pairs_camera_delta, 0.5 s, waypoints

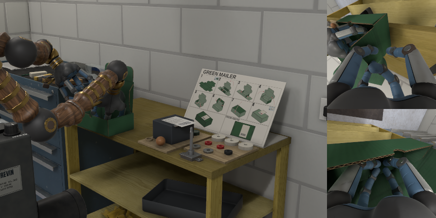R -246 55 1857, -24 72 65, -1 -68 74, 15, tips 0 -16 176, 19 0 178, 0 19 179, -19 -1 178. L -344 -56 1929, 66 75 6, -74 63 23, 47, tips 0 32 179, 29 2 181, 0 -35 179, 22 0 120. Base. Camera 573, 0 -96 -27

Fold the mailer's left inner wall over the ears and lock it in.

R: position x=-2 y=+20 z=+3 rotation rx=-0.8 ry=+0.0 rz=+0.4 grip=+33 thumb thumb_x=+0 thumb_y=-33 thumb_z=+12 index index_x=+0 index_y=+0 index_z=+0 middle middle_x=+0 middle_y=+0 middle_z=+0 ring ring_x=-10 ring_y=-8 ring_z=+5 | L: position x=+5 y=+19 z=-6 rotation rx=-5.5 ry=-3.3 rz=+9.0 thumb thumb_x=+0 thumb_y=+0 thumb_z=+0 index index_x=+0 index_y=+0 index_z=+0 middle middle_x=+0 middle_y=+0 middle_z=+0 ring ring_x=+4 ring_y=+0 ring_z=-7 | base forward=+0 left=+0 turn_left=+0.0
